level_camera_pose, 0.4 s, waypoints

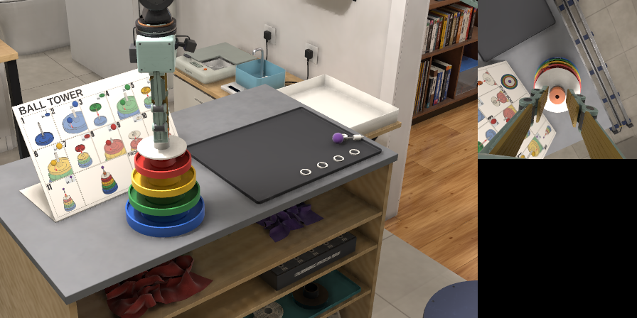R -174 778 1486, 0 100 0, 4 0 -100, 43. Base. Camera 1888, 1 50 87, 100 -1 0
R457694621500600500504500400043 B500500500

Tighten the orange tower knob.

R457694621500600500504500400000
